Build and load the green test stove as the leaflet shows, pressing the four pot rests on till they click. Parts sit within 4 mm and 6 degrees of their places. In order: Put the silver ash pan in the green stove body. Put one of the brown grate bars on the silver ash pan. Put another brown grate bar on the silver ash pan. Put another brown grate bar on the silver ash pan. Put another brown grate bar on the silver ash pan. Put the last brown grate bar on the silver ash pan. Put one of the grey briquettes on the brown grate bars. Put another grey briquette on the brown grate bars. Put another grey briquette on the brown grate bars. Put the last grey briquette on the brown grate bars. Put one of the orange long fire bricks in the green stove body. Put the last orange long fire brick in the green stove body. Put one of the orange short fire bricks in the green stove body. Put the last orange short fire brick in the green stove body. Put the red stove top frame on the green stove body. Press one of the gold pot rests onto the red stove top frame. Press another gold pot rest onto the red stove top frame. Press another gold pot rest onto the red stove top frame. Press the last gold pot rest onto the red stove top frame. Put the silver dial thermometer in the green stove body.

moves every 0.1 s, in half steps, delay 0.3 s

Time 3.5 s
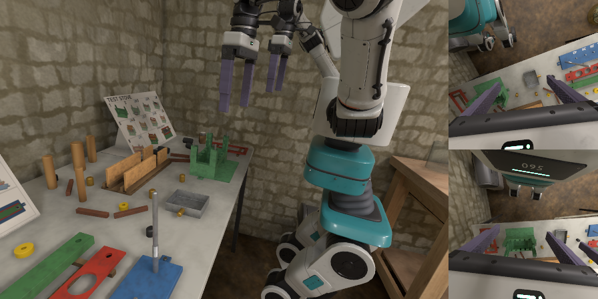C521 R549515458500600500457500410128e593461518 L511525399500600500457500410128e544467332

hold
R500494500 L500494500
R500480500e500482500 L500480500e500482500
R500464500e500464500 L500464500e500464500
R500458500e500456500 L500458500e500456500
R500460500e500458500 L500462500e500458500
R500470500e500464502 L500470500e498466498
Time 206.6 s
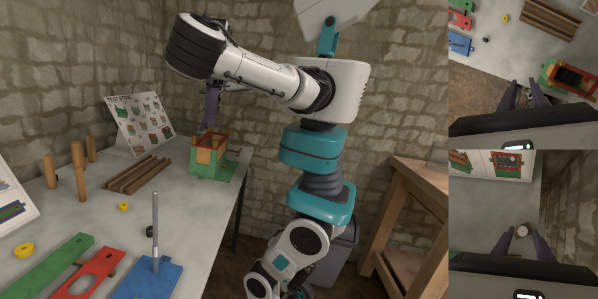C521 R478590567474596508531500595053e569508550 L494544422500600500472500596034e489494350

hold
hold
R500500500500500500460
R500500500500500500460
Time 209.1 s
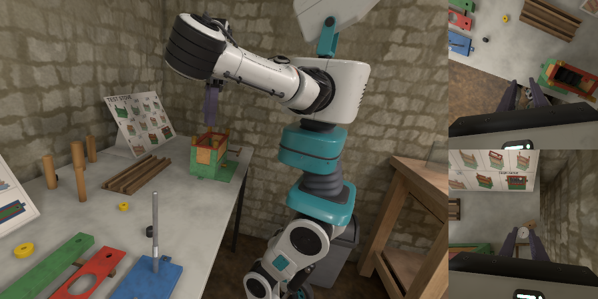C521 R480558554474596511538500592032e572490550 L494543422500600500472500596034e489494350

R520484400500518498500
R518484398500518500500
R520484398498518500500
R520484400498518500500
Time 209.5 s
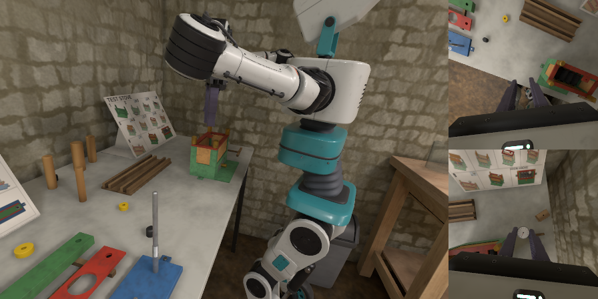C521 R485554532476596514550500587032e572482547 L494543422500600500472500596034e489494350

R518486400498518498500
R517494405500516498500e472474447
R516508415500514500500
R512528444500510500500
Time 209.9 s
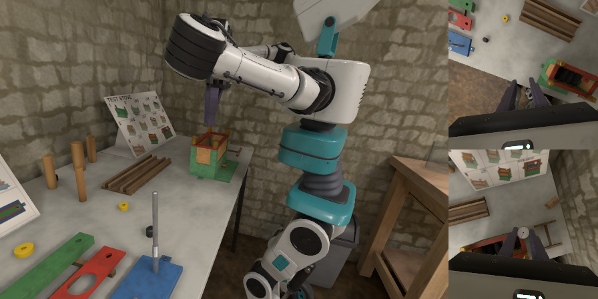C521 R489550510478596517562500579032e568475539 L494543422500600500472500596034e489494350

R506546473
R501552492
R500544498
R500524498
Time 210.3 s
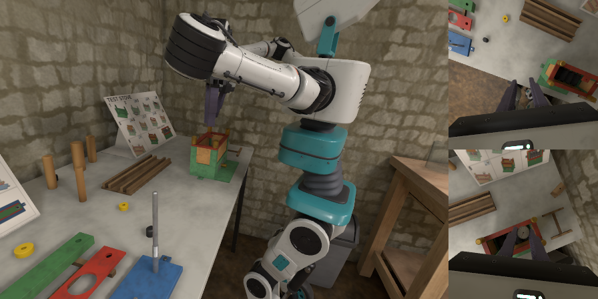C521 R492554494480596520569499573032e562472529 L494543422500600500472500596034e489494350

R500508500
hold
hold
hold
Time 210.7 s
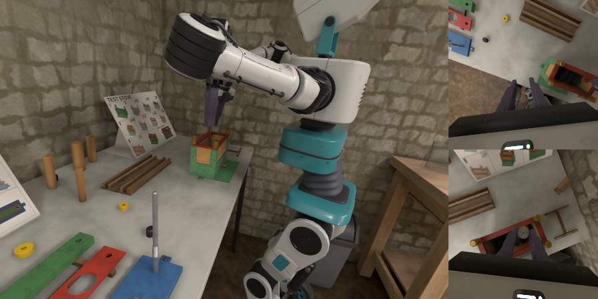C521 R492561493480596519569499573032e560476529 L494543422500600500472500596034e489494350

hold
R500498500
R498498500
hold
R500500500
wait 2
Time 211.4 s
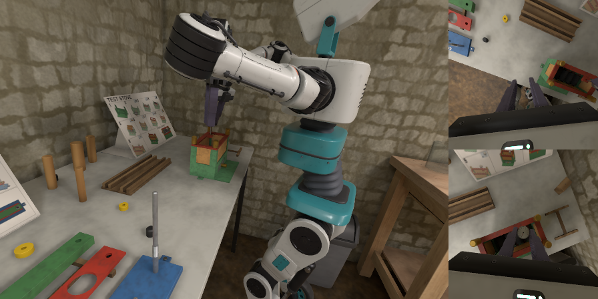C521 R492561494480596519568500573032e560476529 L494543422500600500472500596034e489494350

hold
R500504500500502502500
R500508498
R500510498
R502512500
R502512500
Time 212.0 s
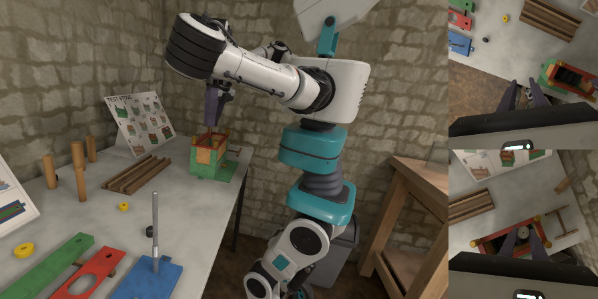C521 R492562494480596520569500572032e560476529 L494543422500600500472500596034e489494350

hold
hold
R500502500
R500520500
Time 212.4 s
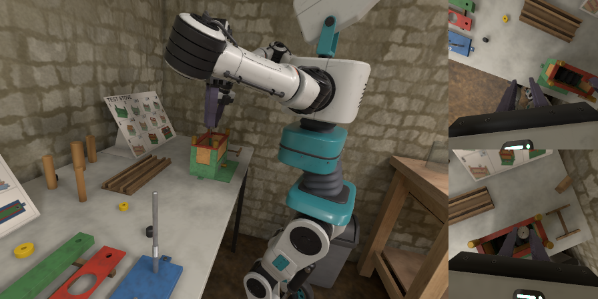C521 R492564493479596520569500572032e559477529 L494543422500600500472500596034e489494350

R500540500
R500540500498498500500
R500528500
R500514502500500500500
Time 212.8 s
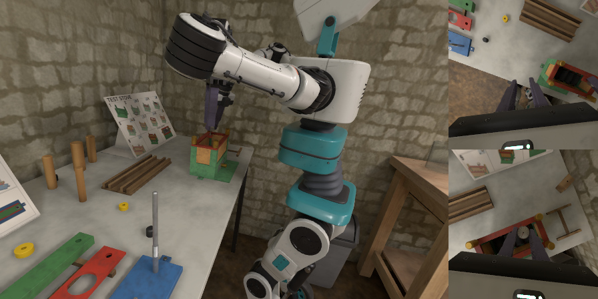C521 R492567493480596520569500572032e559478529 L494543422500600500472500596034e489494350

hold
hold
R500500500500500500512
hold
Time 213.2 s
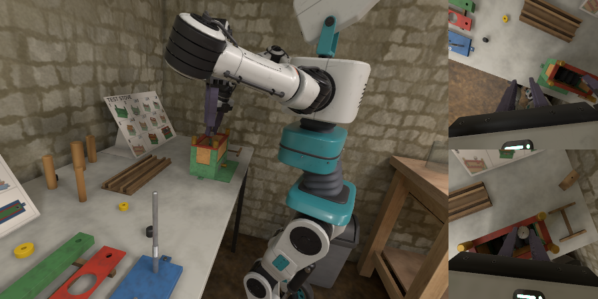C521 R492573493480596519569500573032e557481529 L494543422500600500472500596034e489494350

hold
hold
hold
hold
R500478500
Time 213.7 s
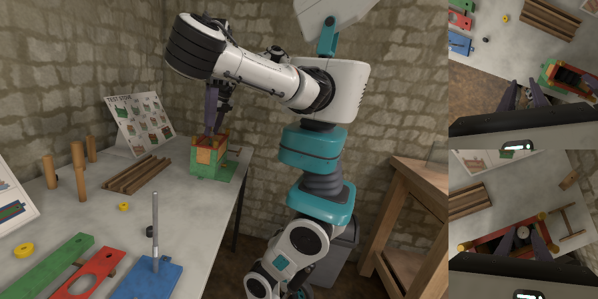C521 R492573493480596519569500573044e557481529 L494543422500600500472500596034e489494350

R500458500
R505450503
R515450508500500500505
R535454521
R557462532500500500509
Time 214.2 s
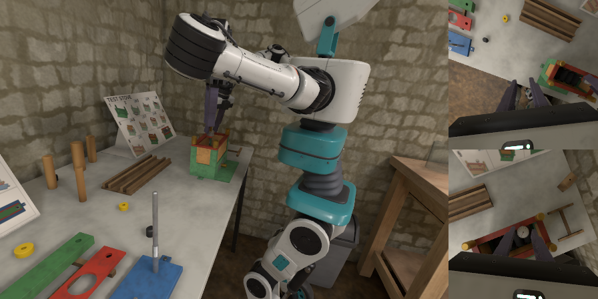C521 R492568493479596519569500573044e558479529 L494543422500600500472500596034e489494350

R570464541e563466546
R575466544500500498505e569468547
R573468542
R568472539
